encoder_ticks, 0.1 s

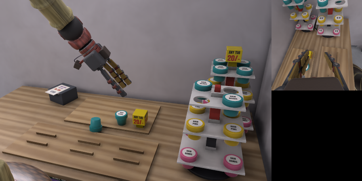R joints -7 -7 40 103 -53 41 118, 563 -75 254, 31 -49 -82, -92 -36 -13, 60. Torso joints 259. Base. Camera -122 -487 618, 80 42 -43, 45 -89 -4
1963,1967,2499,3220,1450,2514,3395,60,259,0,0,2048

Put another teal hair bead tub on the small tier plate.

1885,1952,2564,3228,1334,2521,3497,60,259,0,0,2048
